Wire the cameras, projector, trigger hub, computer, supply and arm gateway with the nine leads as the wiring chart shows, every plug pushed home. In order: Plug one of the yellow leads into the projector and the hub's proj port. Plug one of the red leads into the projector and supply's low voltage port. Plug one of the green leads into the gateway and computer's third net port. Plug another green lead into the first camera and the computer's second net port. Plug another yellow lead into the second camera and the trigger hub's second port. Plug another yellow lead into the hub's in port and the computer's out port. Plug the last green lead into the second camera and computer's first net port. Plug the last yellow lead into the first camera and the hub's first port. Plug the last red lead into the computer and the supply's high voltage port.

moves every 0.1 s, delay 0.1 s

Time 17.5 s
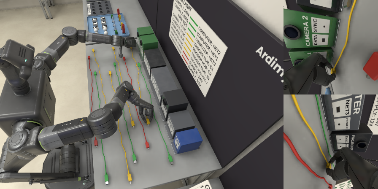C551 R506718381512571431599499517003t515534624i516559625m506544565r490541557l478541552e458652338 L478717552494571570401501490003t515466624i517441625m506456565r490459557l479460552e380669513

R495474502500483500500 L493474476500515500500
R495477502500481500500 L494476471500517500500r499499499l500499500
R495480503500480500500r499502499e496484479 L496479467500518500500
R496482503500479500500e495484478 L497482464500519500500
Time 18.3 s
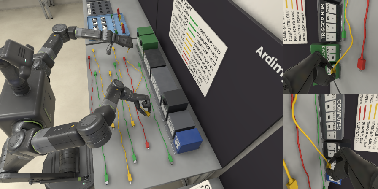C551 R504703384542570443581499559003t515534624i516559625m506545563r490543556l478542551e454640323 L476702530523570567405501530003t515466624i517441625m506455563r490458556l478458551e366665516

R499490504500479500500 L505490453500518500500
R499493504501479500500 L506492453500519501500
R500495504501479500500e496500476 L507495452500519501500
R501497504501479500500 L508497453500519500500
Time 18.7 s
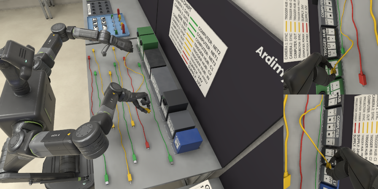C551 R504700387556570456561500579003t515534624i516559625m506545563r489543556l478542551e453640313 L478699512538570560415501552003t515466624i517441625m506455563r490458556l478458551e365664516

R502499504500479500500 L510499453499519500500
R503502504500479500500 L511501456499519500500
R504503504500479500500 L513502458500519500500
R505504504500479500500 L514504460500519500500t503484495m500500499r500499500e520495495
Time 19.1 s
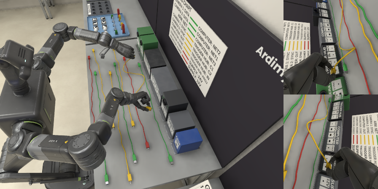C551 R506699389566570473538500593003t515534624i516559625m506545563r489543556l478542551e452641305 L483699495551571549430500572003t515466624i517441625m506455563r490458556l478458551e369663515

R506506504500479500500t503517494 L514506463500518500500
R508508504500479500500 L515507466500518500500
R509510504500479501500e499501496 L515509470500519500500
R510511503500479501500e498494501 L516510474500519500500
